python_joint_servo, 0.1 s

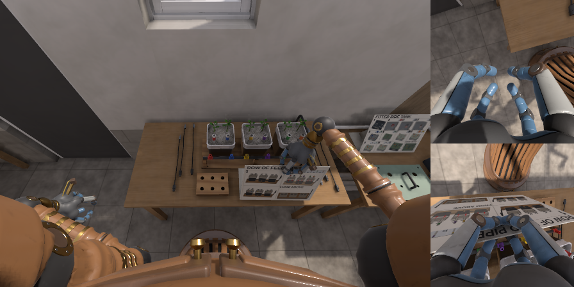R joints 83 48 -99 101 70 -100 -19, 478 -360 278, -29 30 -91, 73 68 -1, 3, tips 0 -10 177, 10 0 178, -1 12 176, -11 1 177. L joints 45 -3 22 109 17 -104 58, 314 621 220, 25 -6 -97, 49 -85 18, 40, tips 0 30 179, 30 0 179, 0 -30 179, -30 0 179. Torso joints 617. Base. Head 0 57. Camera 104 -1 1116, 54 0 -84, 0 -100 0
right.servo_j([1.450, 0.846, -1.732, 1.762, 1.230, -1.740, -0.337])
right.gripper.move(0.003)
right.move_thumb(0.000, -0.010, 0.177)
right.move_index(0.010, 0.000, 0.178)
right.move_middle(-0.001, 0.012, 0.176)
right.move_ring(-0.011, 0.001, 0.177)
left.servo_j([0.787, -0.047, 0.387, 1.905, 0.288, -1.809, 1.010])
left.gripper.move(0.040)
left.move_thumb(0.000, 0.030, 0.179)
left.move_index(0.030, 0.000, 0.179)
left.move_middle(0.000, -0.030, 0.179)
left.move_ring(-0.030, 0.000, 0.179)
torso.move(0.617)
base.move(0.000, 0.000, 0.000)
head.move(0.000, 0.999)

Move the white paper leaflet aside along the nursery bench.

right.servo_j([1.451, 0.906, -1.751, 1.829, 1.304, -1.732, -0.273])
right.gripper.move(0.000)
right.move_thumb(0.000, 0.014, 0.159)
right.move_index(-0.025, -0.001, 0.149)
right.move_middle(0.002, -0.021, 0.150)
right.move_ring(0.026, -0.001, 0.147)
left.gripper.move(0.041)
left.move_thumb(0.000, 0.031, 0.179)
